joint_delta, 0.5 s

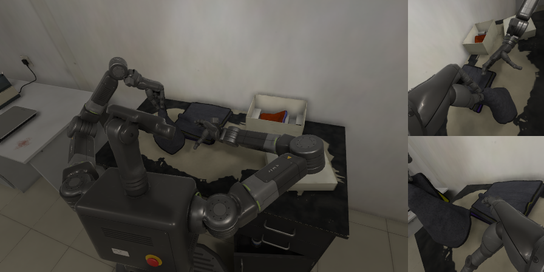R joints 111 48 -114 113 60 -5 101, 511 -7 126, -19 86 -47, 98 22 -1, 96, tips 13 -36 107, 21 130 107, 4 130 108, -13 130 105, -30 124 85. L joints 99 37 -46 93 95 -94 7, 518 124 286, -11 -9 -99, -60 80 0, 0, tips 17 -37 126, 18 -53 126, 7 -45 63, -10 -43 56, -22 -42 51. Torso joints 150. Base. Camera -209 -303 870, 68 23 -70, 22 -97 -10

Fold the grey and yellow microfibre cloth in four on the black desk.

R677246199292423809696500t502499499i500500500m500500500r500501500l499501498 L500500500500500500500500t499483494i502516494m500500500r500500500l500500500 B500500500
